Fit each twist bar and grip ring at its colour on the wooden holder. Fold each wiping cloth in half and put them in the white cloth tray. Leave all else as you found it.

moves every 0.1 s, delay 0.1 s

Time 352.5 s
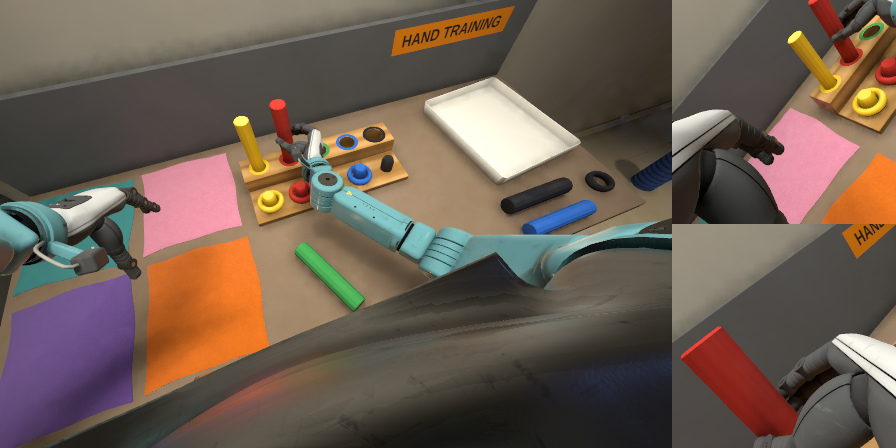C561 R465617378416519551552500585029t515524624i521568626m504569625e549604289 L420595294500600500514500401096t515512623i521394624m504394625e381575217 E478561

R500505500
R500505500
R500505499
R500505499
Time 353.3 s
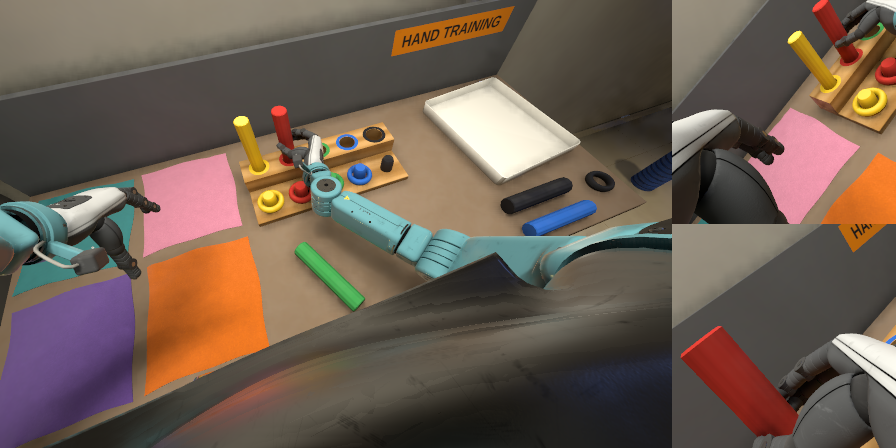C561 R465622378416518552552500585029t515524624i521568626m504569625e548604289 L420595294500600500514500401096t515512623i521394624m504394625e381575217 E478561

R500500500
Re499501498
R500500500
hold
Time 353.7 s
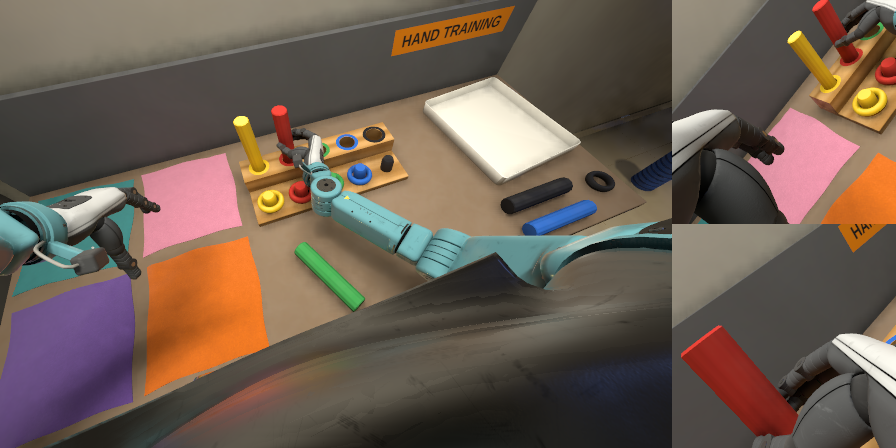C561 R465622378416519551552500585029t516524624i521568626m505568625e548604289 L420595294500600500514500401096t515512623i521394624m504394625e381575217 E478561

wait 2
Rt503523494i499485496m500491497
Rt501508499i500495499m500497499
Rt500499500i500501500m500501500
Rt500499500i500501500
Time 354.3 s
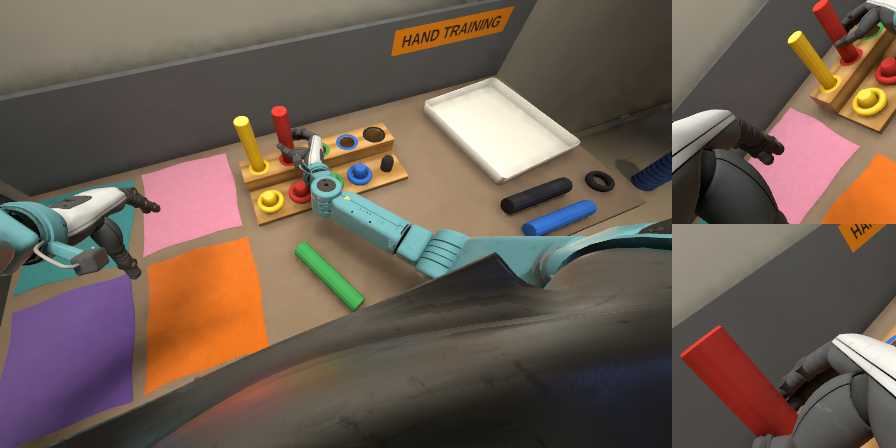C561 R465622378416519552553500585030t515523624i521568626m504569625e548604289 L420595294500600500514500401096t515512623i521394624m504394625e381575217 E478561

Rt500499500i500502500m500502500
Rt500499500i500502500m500502500
Rt500496500i500506500m500506500
Rt500490499i500511499m500510499
Rt500486500i500514500m500514500
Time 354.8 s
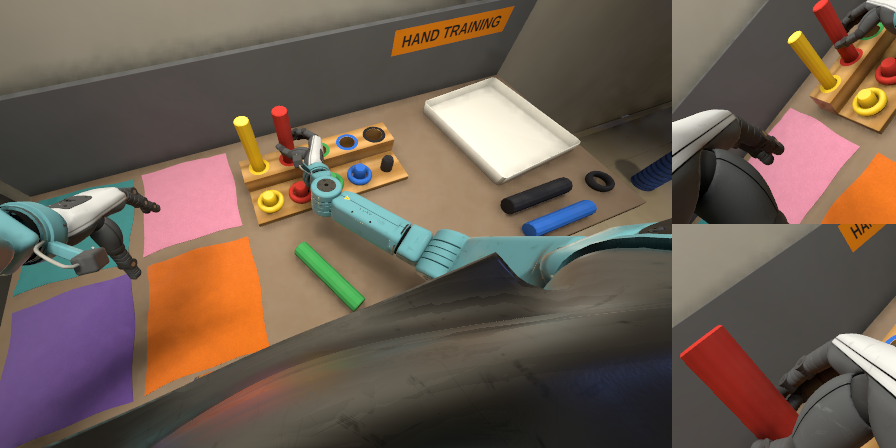C561 R465622378416519551552500585036t515520624i522572626m504572626e548604289 L420595294500600500514500401096t515512623i521394624m504394625e381575217 E478561

Rt500488500i500513500m500513500
Rm500508500
Ri500503500
hold
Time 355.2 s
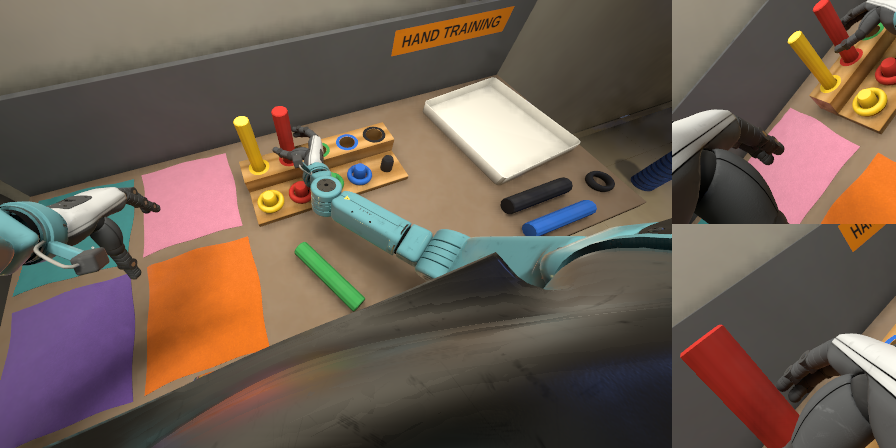C561 R465622378416519551552501585065t515507624i522587626m504587626e548604289 L420595294500600500514500401096t515512623i521394624m504394625e381575217 E478561

hold
hold
R510497494
R520494487
R530491480501499499500e533509480
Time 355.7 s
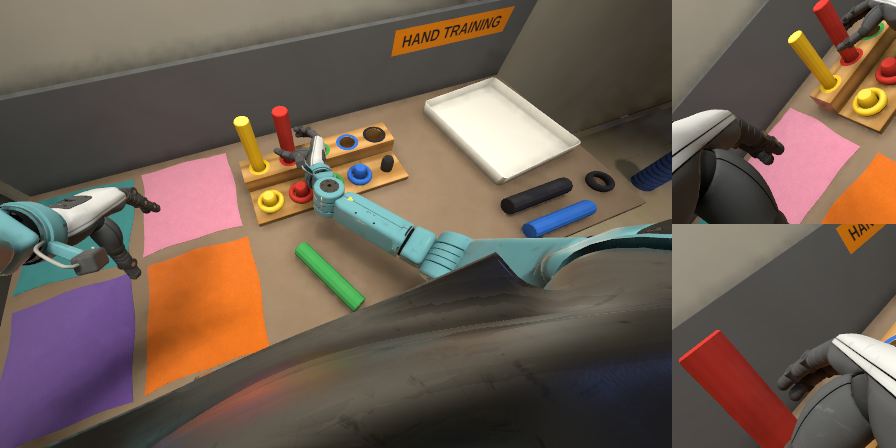C561 R468621376416519552553501585068t515505624i522588626m504588625e550605288 L420595294500600500514500401096t515512623i521394624m504394625e381575217 E478561

R532489476502497499500e532510471
R525493478505493496500e526508470
R514498482509489493500e517505476
R507502484511487492500e510503480
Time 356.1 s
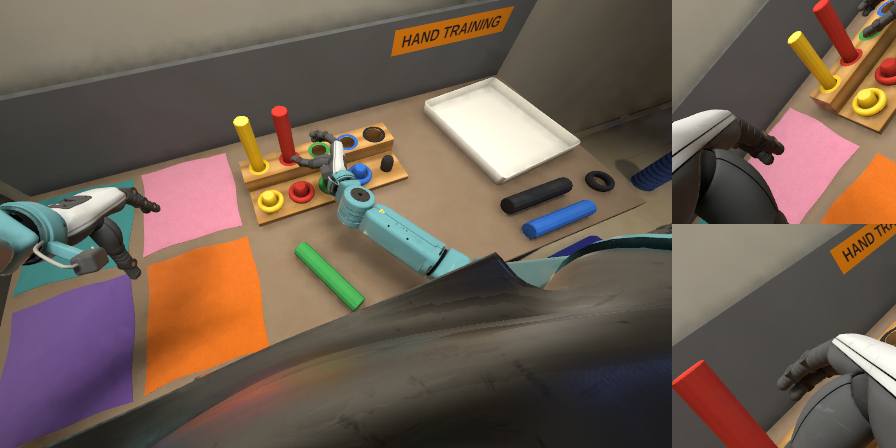C561 R480618367414520546546494588068t515505624i522588626m504588625e562608278 L420595294500600500514500401096t515512623i521394624m504394625e381575217 E478561

R504503485511486492500e506503481
R503502485511486492500e504503483
R504502485511486492500
R504502486511486492500
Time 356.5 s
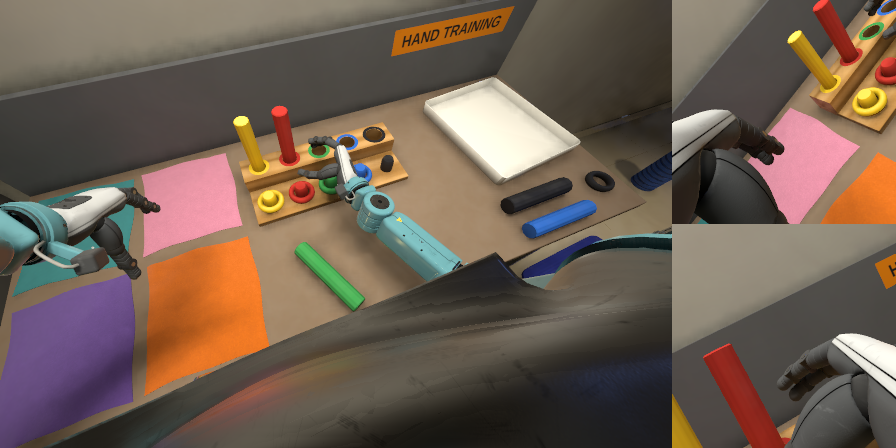C561 R481619360408525532526474593068t515505624i522588626m504588625e566609270 L420595294500600500514500401096t515512623i521394624m504394625e381575217 E478561

R504502486510487492500
R503502485510487492500
R503502485511486492500
R503502486511486492500
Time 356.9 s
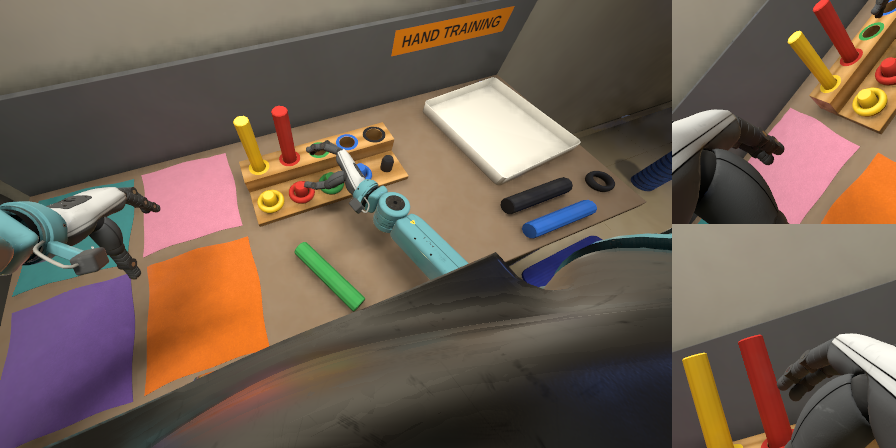C561 R483620354407531520506460591068t515505624i522588626m504588625e568610266 L420595294500600500514500401096t515512623i521394624m504394625e381575217 E478561

R503502486510486492500
R503501486510486492500
R503501485510486491500
R503502485510487491500
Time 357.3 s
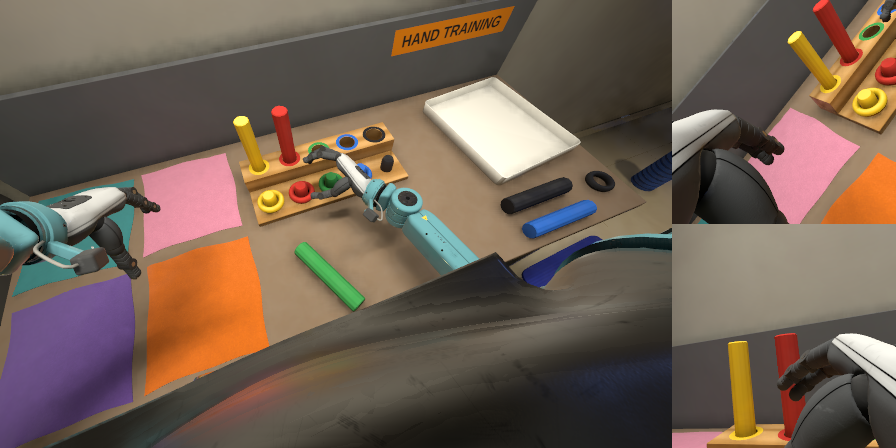C561 R484621347409541505479445581068t515505624i522588626m504588625e572609267 L420595294500600500514500401096t515512623i521394624m504394625e381575217 E478561

R502502485510486492500
R502501485511486492500
R502501485511486492500
R502502485510486492500e509495509
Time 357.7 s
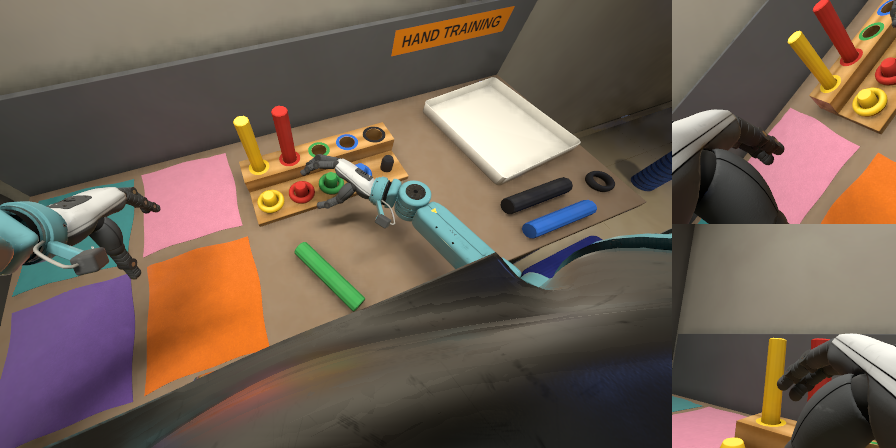C561 R486622340415552495457437565068t515505624i522588626m504588625e578607270 L420595294500600500514500401096t515512623i521394624m504394625e381575217 E478561

R503502485510486492500e509495509
R503501485510487491500e510494510
R502501485510487491500e511493511
R501502484510486492500
